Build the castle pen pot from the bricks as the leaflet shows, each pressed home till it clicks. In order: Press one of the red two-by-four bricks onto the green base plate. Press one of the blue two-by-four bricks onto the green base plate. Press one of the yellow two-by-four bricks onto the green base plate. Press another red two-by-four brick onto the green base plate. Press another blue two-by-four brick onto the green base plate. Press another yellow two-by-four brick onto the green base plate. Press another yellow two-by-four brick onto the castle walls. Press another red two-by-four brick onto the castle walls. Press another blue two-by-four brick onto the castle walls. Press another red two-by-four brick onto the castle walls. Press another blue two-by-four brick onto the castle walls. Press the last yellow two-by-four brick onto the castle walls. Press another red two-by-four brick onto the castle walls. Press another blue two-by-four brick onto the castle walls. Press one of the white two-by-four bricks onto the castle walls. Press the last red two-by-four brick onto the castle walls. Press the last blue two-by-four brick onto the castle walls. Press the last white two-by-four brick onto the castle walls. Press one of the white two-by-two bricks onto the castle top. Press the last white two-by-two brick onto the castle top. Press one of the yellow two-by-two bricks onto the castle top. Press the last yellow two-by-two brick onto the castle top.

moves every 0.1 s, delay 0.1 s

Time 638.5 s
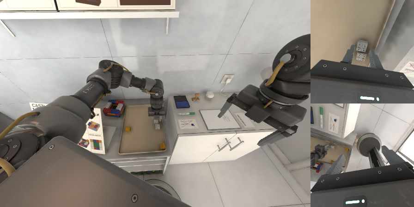C546 R566574292500600500561500421110e617491257 L501662358500600500600500507042e448563353

L499503500
L499507501
L499511501
L500513500
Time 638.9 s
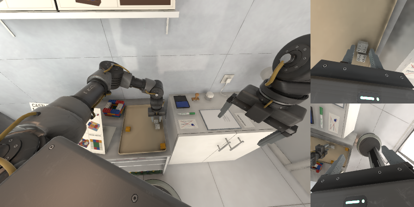C546 R566574292500600500561500421110e617491257 L501664358500600500600500507042e448564352

L500511499
L500508500
hold
hold
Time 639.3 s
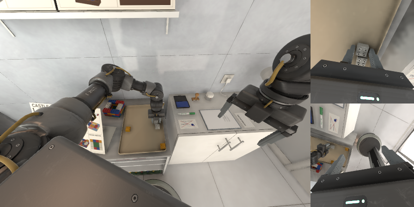C546 R566574292500600500561500421110e617491257 L501669358500600500600500507042e449568352

hold
L500500500500500500477
hold
hold
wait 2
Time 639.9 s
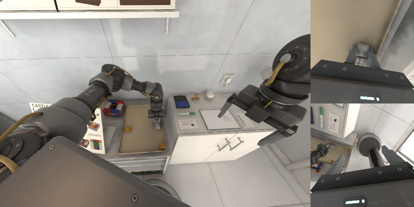C546 R566574292500600500561500421110e617491257 L501669358500600500600500507031e449568352

hold
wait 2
L499490499
L498480500500499500500
L493473502500496500500
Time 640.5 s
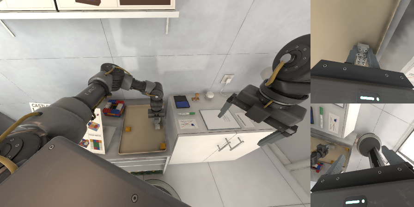C546 R566574292500600500561500421110e617491257 L501666358500600500600500507030e449567352

L486469503500492500500e482477503
L469468506499484500500
L453470510499477500500
L444478512500472500500
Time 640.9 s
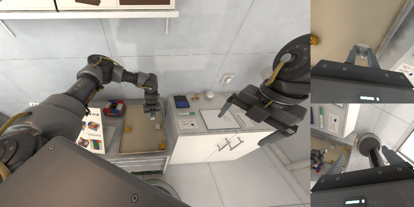C546 R566574292500600500561500421110e616490257 L490653360500600500597500525030e439558353

L442486513500471500500
L443494512499471500500
L443498512499471501500e453497487
L444500513500471501500e457497485
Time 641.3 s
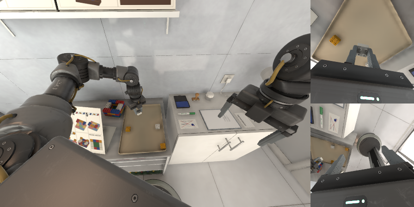C546 R566574292500600500561500421110e617490257 L466647365501600500577500564030e415555349

L443500513500470500500
L442500512500470500500
L442501512500471501500
L449500512500474501500
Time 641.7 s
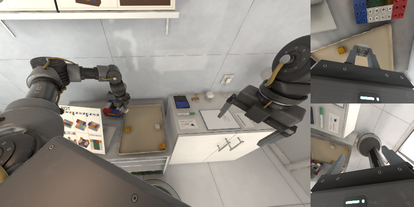C546 R566574292500600500561500421110e617491257 L441648370500600500542500591030e396555341

L458500510500478500500
L472501506501486500500
L485503503501493500500
L495505502500497501500
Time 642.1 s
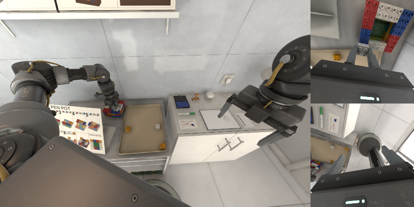C546 R566574292500600500561500421110e617491257 L425649373500600500515500599030e386556334

L499507501
L500506500500500500500
hold
hold
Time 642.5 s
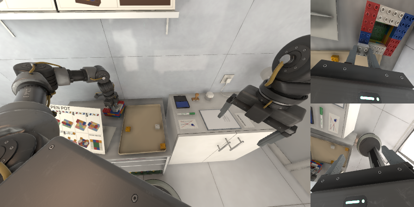C546 R566574292500600500561500421110e617491257 L424651374500600500513500599030e386557334

L501500499
hold
hold
L500501500
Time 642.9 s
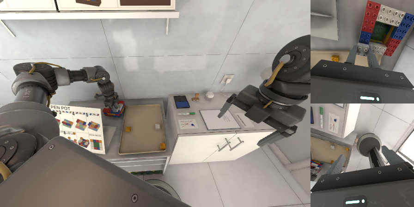C546 R566574292500600500561500421110e617491257 L424651374500600500513500599030e386557334

L500502500
L501504500
L501506500
hold
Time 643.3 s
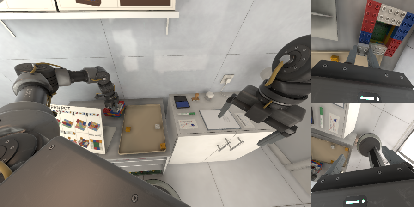C546 R566574292500600500561500421110e617491257 L424652374500600500514500599030e386557334

L500502500500499500500
hold
hold
L499500501
L499498501
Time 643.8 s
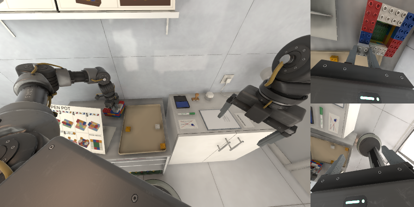C546 R566574292500600500561500421110e617491257 L424653374500600500513500599030e386558335

L499500501500499500500
L500502500
hold
L500502499
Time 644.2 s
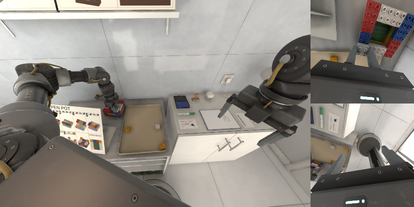C546 R566574292500600500561500421110e617491257 L424653374500600500512500599030e386558334

L500502500
hold
hold
L500508500e503500503
L500513500
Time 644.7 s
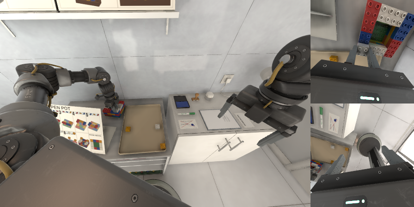C546 R566574292500600500561500421110e617491257 L424653374500600500512500599030e386558335

L500513500
hold
L499507500
L499501500
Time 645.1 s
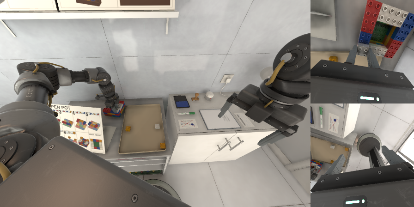C546 R566574292500600500561500421110e617490258 L424653375500600501512499599030e387557336

L499500500
hold
L500500499
hold
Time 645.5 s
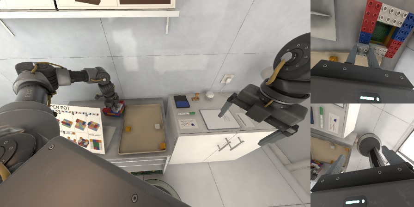C546 R566573292500600500561500421110e617490257 L424653374500600500512500599030e387557335

hold
L500500500500500500512
hold
hold
hold
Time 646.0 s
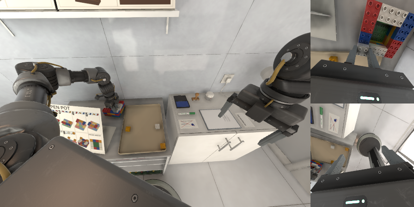C546 R566574292500600500561500421110e617490257 L424653374500600500512500599037e386557335

L500497500
L500488500
L503481499
L509483497
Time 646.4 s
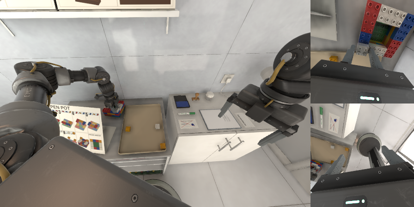C546 R566574292500600500561500421110e617490257 L424651374500600500512500599042e386556334

L518489493500499500500
L536494488500497500500
L551498484500496500500
L558500480499496500500e534501521
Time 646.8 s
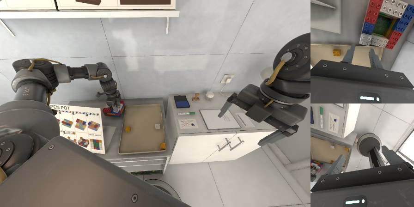C546 R566573292500600500561500421110e617490257 L433646371500600501510499600042e389554336

L559500480499496500500e540494521
L559500480500496500500e545492522
L559500480500496500500e548498519
L559500479499496500500e551500517
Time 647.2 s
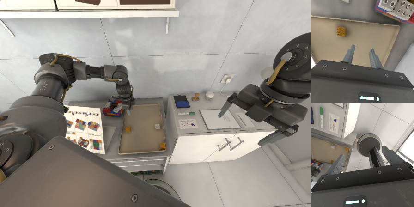C546 R566574292500600500561500421110e617490257 L458646363500600501504500600042e406553346

L560501479499495500500e556495515
L558505480500495500500e557498511
L558512480500496499500e557506507
L551522482500497499500
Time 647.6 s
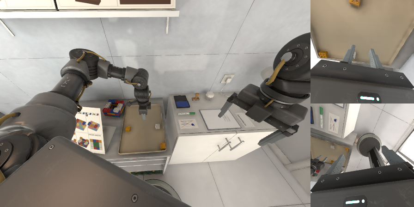C546 R566573292500600500561500421110e617490257 L484647355499600500497500600042e430552352

L541529486500497500500
L525529491
L512523496500499499500
L504515498
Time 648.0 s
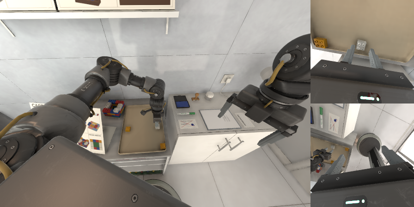C546 R566574292500600500561500421110e616490257 L502658349499600500493500600042e448561353

L500507500
L500502500
hold
hold
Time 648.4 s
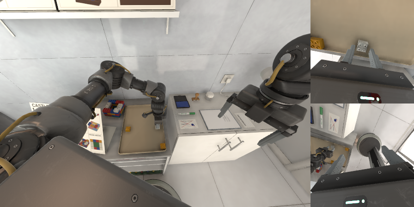C546 R566574292500600500561500421110e617491257 L503662349500600500492500600042e450564352

L500500500
L500501500
L500504500
L501508499500501500500
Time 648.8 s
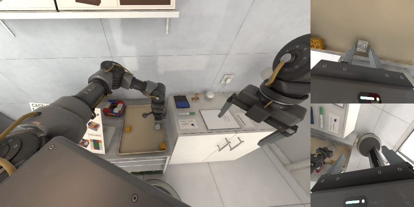C546 R566574292500600500561500421110e617491257 L503663349500600500492500600042e450564352

L501512500
L500513500
L500510500
L500506500
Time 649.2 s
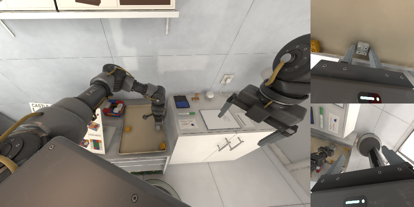C546 R566574292500600500561500421110e617490257 L503668349500600500493500600042e451568352

L500503500
hold
hold
L500499500500500500477
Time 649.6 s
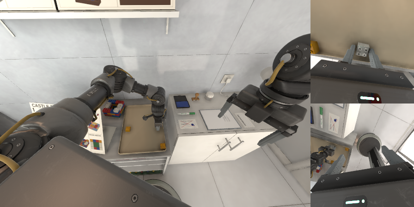C546 R566574292500600500561500421110e617491257 L503669349500600500493500600042e451569352

hold
hold
hold
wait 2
L500489500
